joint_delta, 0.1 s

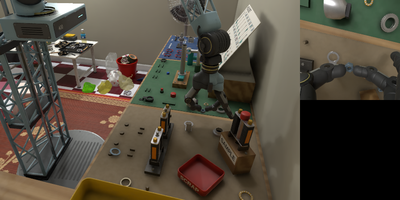R joints -11 65 -34 92 51 40 -50, 762 -147 833, 0 0 -100, 100 4 0, 13, tips 0 -20 158, 30 97 175, 0 16 160, -30 106 171. Torso joints 620. Base. Camera 635 -916 1359, -10 84 -54, 99 12 0

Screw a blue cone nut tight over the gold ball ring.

R542447516544458486342487t500504498i500497502m500495498r500501499 B500500500
